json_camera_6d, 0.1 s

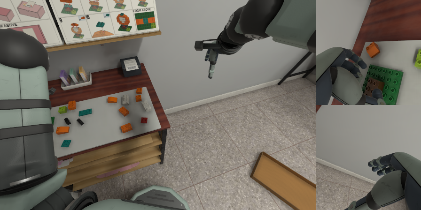R 184 -138 478, 0 61 79, 14 -78 60, 81, tips 13 -10 103, 18 89 104, 3 90 105, -11 90 102. L -543 51 623, 1 60 80, 96 20 -17, 28, tips 13 -11 91, 13 -68 91, 5 -37 62, -8 -34 55. Base. Camera 1399, 0 -61 -79
{"right": {"position": [0.184, -0.138, 0.478], "rotation": [-0.991, -0.108, 0.084, 0.137, -0.785, 0.605], "gripper": 0.081, "thumb": [0.013, -0.010, 0.103], "index": [0.018, 0.089, 0.104], "middle": [0.003, 0.090, 0.105], "ring": [-0.011, 0.090, 0.102]}, "left": {"position": [-0.543, 0.051, 0.623], "rotation": [0.266, -0.771, 0.579, 0.964, 0.204, -0.170], "gripper": 0.028, "thumb": [0.013, -0.011, 0.091], "index": [0.013, -0.068, 0.091], "middle": [0.005, -0.037, 0.062], "ring": [-0.008, -0.034, 0.055]}, "base": [0.000, 0.000, 0.000]}

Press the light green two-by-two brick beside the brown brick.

{"right": {"position": [0.183, -0.138, 0.478], "rotation": [-0.991, -0.108, 0.084, 0.137, -0.785, 0.605], "gripper": 0.081, "thumb": [0.013, -0.010, 0.103], "index": [0.018, 0.089, 0.104], "middle": [0.003, 0.090, 0.105], "ring": [-0.011, 0.090, 0.102]}, "left": {"position": [-0.534, 0.039, 0.636], "rotation": [0.490, -0.697, 0.523, 0.872, 0.382, -0.308], "gripper": 0.028, "thumb": [0.013, -0.011, 0.091], "index": [0.013, -0.068, 0.091], "middle": [0.005, -0.037, 0.062], "ring": [-0.008, -0.034, 0.055]}, "base": [0.000, 0.000, 0.000]}
